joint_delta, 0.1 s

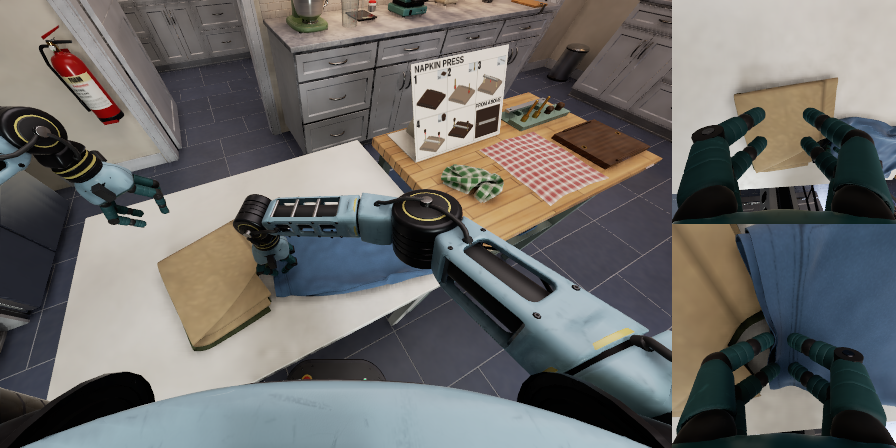R joints 74 -17 -101 61 -101 77 -26, 393 158 42, 0 0 -100, 28 -96 0, 12, tips 19 -17 129, 19 11 127, -19 12 127, -19 -12 127. L joints 77 83 -74 96 -84 85 -42, 457 436 201, 10 -15 -98, 56 -81 18, 38, tips 19 27 131, 19 -27 131, -19 -27 131, -19 27 131. Torso joints 702. Base. Head 0 54. Camera 127 3 612, 58 0 -81, 0 -100 0

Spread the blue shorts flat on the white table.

R500501501499501500498527t500490502i500516504m500514503r500486504 L499500499498501499498499t500500500i500500500m500501500r500500500 B500500500 E499500
